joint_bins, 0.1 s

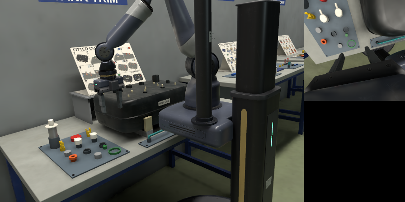R joints -55 29 104 0 47 55, 277 308 182, 0 -1 -100, 0 -100 1, 66. Torso joints 495. Base. Camera -521 791 447, 73 -64 -26, -67 -74 -7

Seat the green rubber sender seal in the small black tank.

125 139 128 128 116 132 152 128 128 128 128
